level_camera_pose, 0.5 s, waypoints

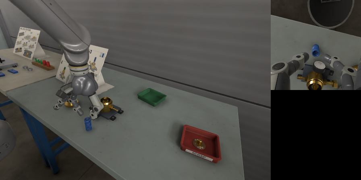R -178 352 424, 0 100 0, -93 0 37, 36, tips 0 -31 176, 30 122 160, 0 29 178, -30 124 158. Base. Camera 441, 3 49 87, 100 -5 0
R455588356500600500407500537036t500500500i500500500m500500500r500500500 B500500500

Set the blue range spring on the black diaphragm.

R455596356500600500407500536035i500503497m500499500r500501499
